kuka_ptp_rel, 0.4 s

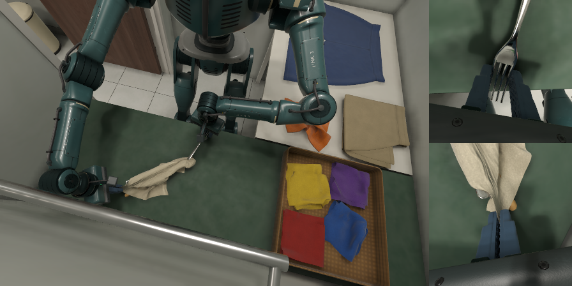R joints 62 19 -50 38 66 -89 -107, 596 -219 837, -10 25 -96, 88 46 3, 2. L joints 66 23 -101 112 61 -80 73, 320 39 805, 1 0 -100, -34 -94 0, 24. Torso joints 421. Base. Camera 638 89 1530, -36 -2 -93, -17 99 5

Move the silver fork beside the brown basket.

R: PTP_REL {A1 1.16, A2 -0.69, A3 0.06, A4 -3.35, A5 -0.06, A6 0.34, A7 -2.16}
R: GRIP(0.0)
L: PTP_REL {A1 0.03, A2 0.00, A3 0.05, A4 -0.06, A5 0.43, A6 -0.18, A7 -0.20}
L: GRIP(20.1)
